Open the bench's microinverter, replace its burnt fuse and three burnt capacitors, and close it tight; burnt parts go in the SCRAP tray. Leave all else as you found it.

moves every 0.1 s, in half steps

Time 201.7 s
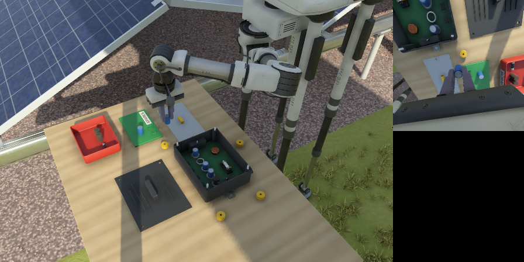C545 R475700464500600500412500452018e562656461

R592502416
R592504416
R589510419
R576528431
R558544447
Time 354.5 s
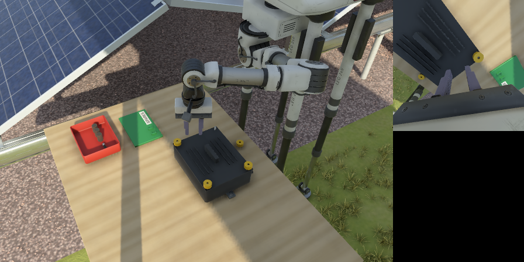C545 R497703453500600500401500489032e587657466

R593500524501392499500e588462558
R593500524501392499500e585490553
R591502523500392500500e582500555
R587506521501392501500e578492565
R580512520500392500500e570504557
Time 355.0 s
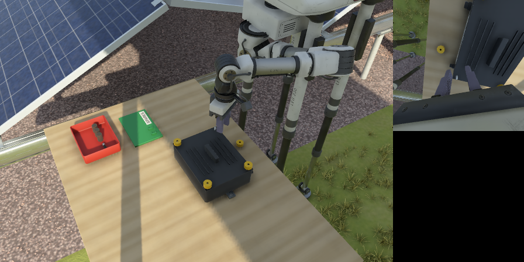C545 R521704459500600500455499411032e609652482

R570522519501392499500e560512550
R556538514501392499500e548506545
R543550510500394500500e536518531
R526556508500404500500e523520516
R513558504500420500500
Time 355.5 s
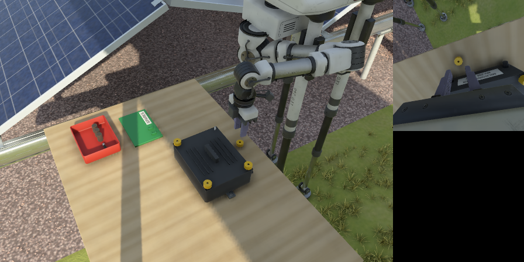C545 R535714463500600500547500411032e621656492

R504544501500444500500
R501528501500466500500
R500512500500484500500
hold
hold
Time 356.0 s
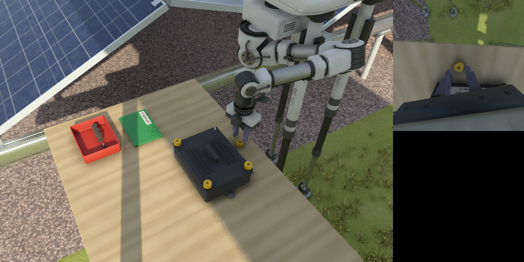C545 R535721463500600500570500429032e621656492

R500500500500500500500
hold
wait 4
R500510500500506500500
R501520499500510500500
R501526499500508500500
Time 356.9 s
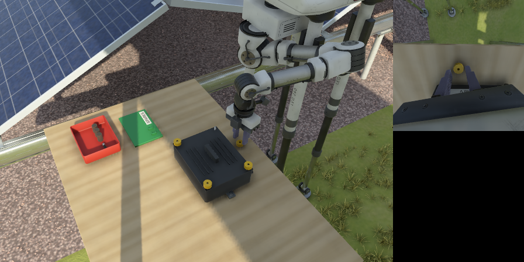C545 R536724463500600500567500426032e621657492

R500528500500504500500
R500524500500502500500
R500520500
hold
R500504500
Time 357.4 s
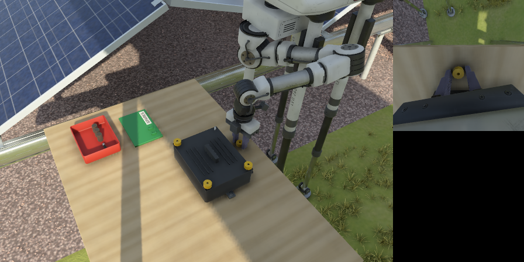C545 R536729463500600500566500425032e622659491

hold
R500500500500500500483
hold
hold
hold
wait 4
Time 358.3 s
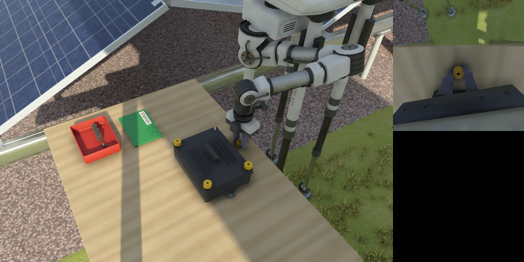C545 R536729463500600500566500425024e622659491

R500484500
R500466500500496500500
R500452500500474500500
R497446500500448500500e499482507
R494438500500420500500e499492501
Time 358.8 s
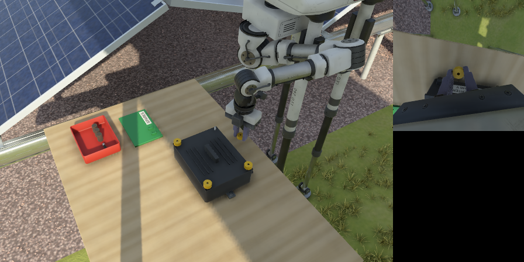C545 R535718463500600500583500445024e621655493

R492432500500402500500e494492497
R487434502500396500500e487486493
R480440503500394500500e481484488
R468450505500394500500e470484477
R456460506500394500500e462488467
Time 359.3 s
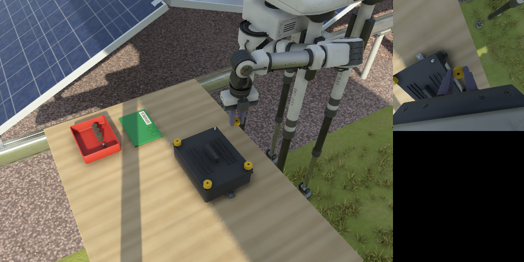C545 R529702464500600500593500536024e618652490

R442476509500394500500e455492458
R432490511500396500500e446488455
R438500510500410500500e448498456
R449504507500426500500e458496469
R468508505501448501500e475506477
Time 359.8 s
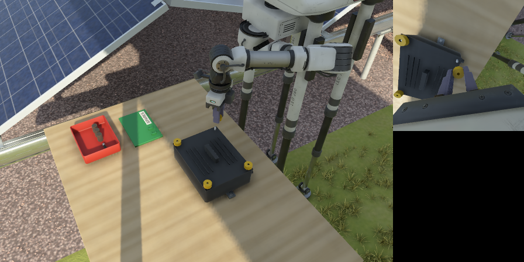C545 R514700466500600500538500592024e605650480

R485508505500470500500e488520481
R496506502500486500500e497522486
hold
hold
hold
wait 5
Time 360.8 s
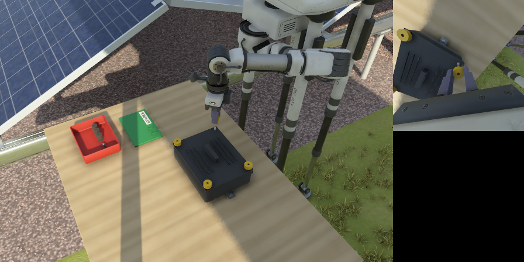C545 R513701466500600500530500596024e603653477

R500516500500502500500
R500532500500504500500
R500536500
R500530500
R499526501
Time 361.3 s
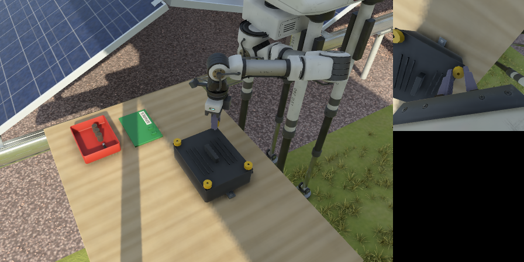C545 R513707466500600500531500595024e604656476

R499520501
R500512500
hold
hold
R500502500500550500500
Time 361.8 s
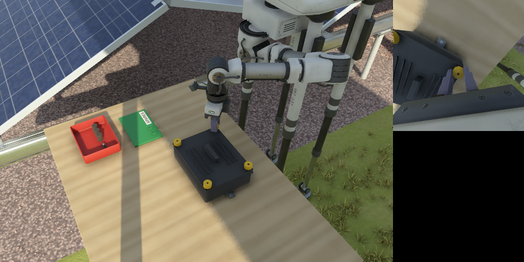C545 R513711466500600500531500595024e604657476

R500502500500600500500
R500502500500622500500e495556479
R500502500500624500500
R500502500500624500500e500518494
R500502500500624500500
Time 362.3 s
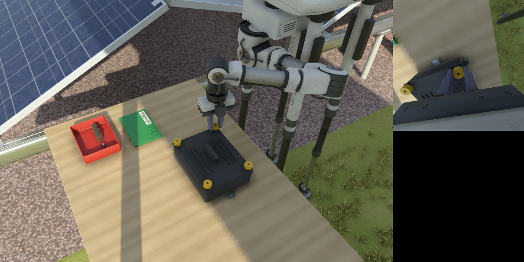C545 R513711466500600500597500523024e603666472

R500502500500624500500e503496503
R500502500500622500500
R500502500500622500500e501498501
R500502500500622500500e500502500
R500502500500622500500e503494503
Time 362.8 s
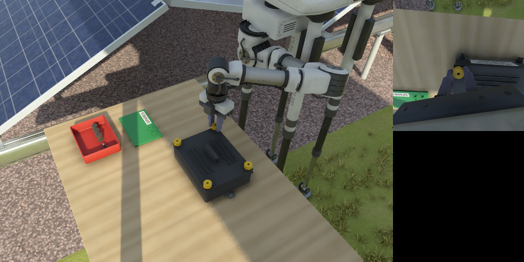C545 R513711466500600500564500423024e603667472

R501502499501624499500e499502499
R501502499500624500500e503496503
R501502499500622500500e500502500
R501502499500622500500e500502500
R501502499500624500500e497500500
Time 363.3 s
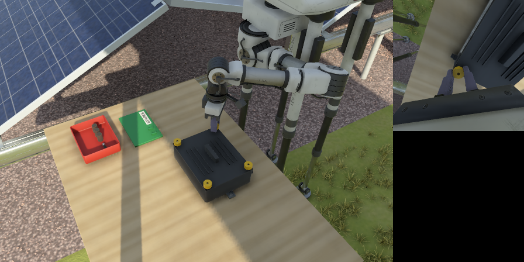C545 R513711466499600500458500409024e603667472

R501502499499624499500e500500500
R501502499500622500500e500500500
R501502499500622500500e499496501
R501502499499622499500e500498500
R501502499499622499500e498512496
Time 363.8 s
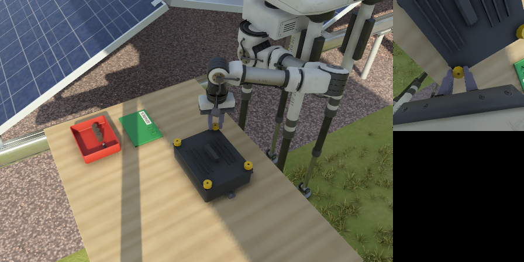C545 R513711466500600500400500498024e603666472

R501502499500624500500e500502500
R501502499500624500500
R501502499499614499510e494522492
R501502499500572500508
R500502500500528500500
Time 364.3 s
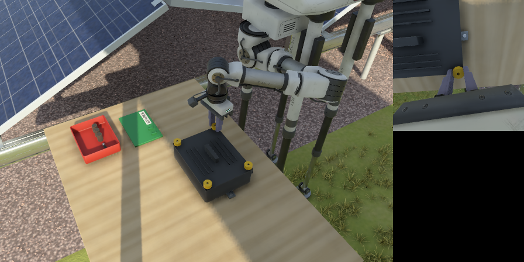C545 R513711466500600500440500580024e603670471

hold
hold
hold
hold
hold
R500498500500450500500
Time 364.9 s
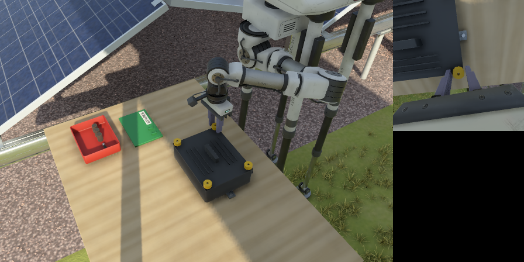C545 R513711466500600500444500583032e602671471

R500498500500402500500
R500500500499380501500
R500500500500380500500
R501500499500378500500e505446521
R500500500500378500500
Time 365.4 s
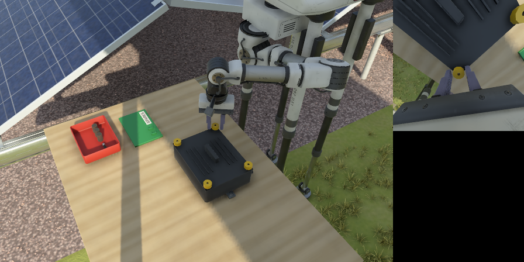C545 R513711466500600500400500497032e604659475

R500500500500378500500e502464516
R500500500500380500500e502486507
R500500500500380500500e500506497
R500500500500378500500e501498501
R500500500500378500500e500500500
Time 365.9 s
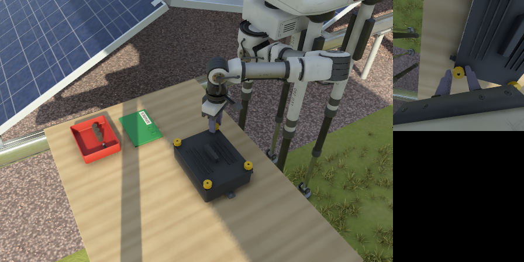C545 R513711466500600500448500415032e604655476

R500500500500378500500e500494503
R500500500499378501500e501506499
R501500499500378500500e502494504
R500500500500380500500e499502499
R500500500500380500500e500500500
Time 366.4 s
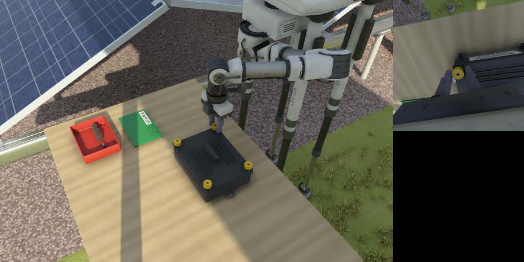C545 R513711466500600500562500422032e604654477

R500500500500378500500e501504499
R500500500500378500500e500506497
R500500500500378500500e500500500
R500500500500378500500e499498501
R500500500500378500500e497494503
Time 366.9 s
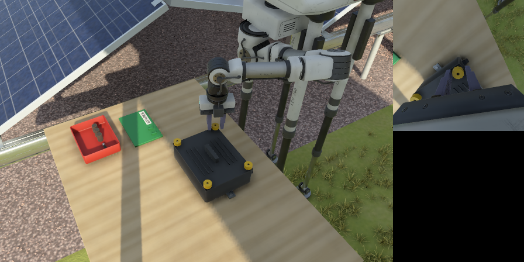C545 R513711466500600500598500521032e604655477

R500500500500380500500e497506497
R500500500500380500500e499494501
R500500500500386500483
R500500500500428500500
R500500500500472500500
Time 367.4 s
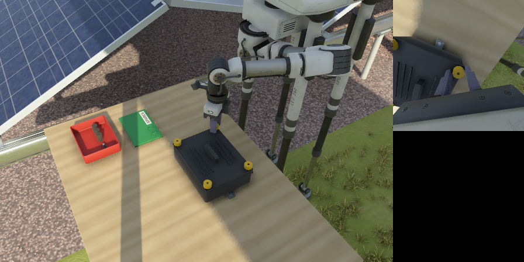C545 R513711466499600500538501592032e604651478

hold
hold
R500500500
hold
hold
R500500500500550500490
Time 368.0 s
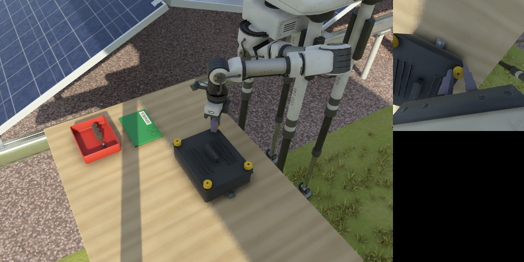C545 R513711466499600500536500593023e604650479

R500498500500600500500e501548479
R500498500500622500500
R500498500500622500500
R500498500500622500500
R500498500500622500500
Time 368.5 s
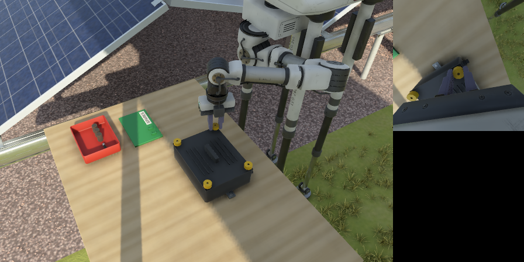C545 R513711466500600500600500507023e604663473

R500498500500624500500e497524492
R501498501500624500500e498514496
R501498501500622500500e501496501
R501498501500622500500e500500500
R501498501500622500500e500492503
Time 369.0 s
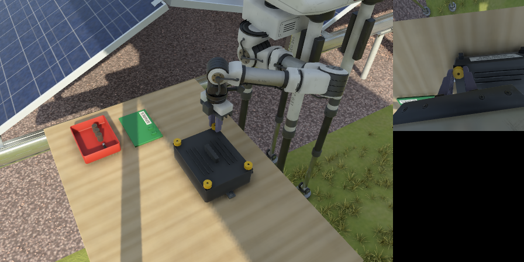C545 R513711466500600500550500413023e603667472

R503498500500624500500e501500501
R503498500500624500500e500502500
R503498500500622500500e500502500
R503498500500622500500e499498501
R501498499500622500500e499496501
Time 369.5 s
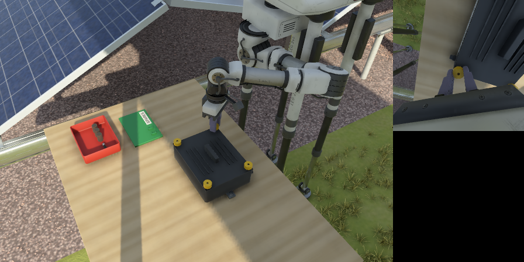C545 R513711466499600500453499412023e603667472

R501498499500624500500e497508497
R501498499500624500500e500500500
R501498499499622499500e499502499
R501498499499622499500e499492501
R501498499499622499500e500500500
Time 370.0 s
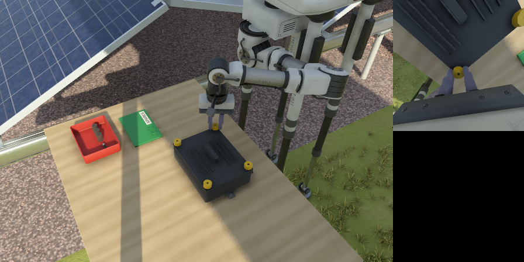C545 R513711467499600500400499504023e603667472

R501498499499622499500e500490503
R501498499499624499500e497504497
R501498499500616500510
R501498499500574500509
hold
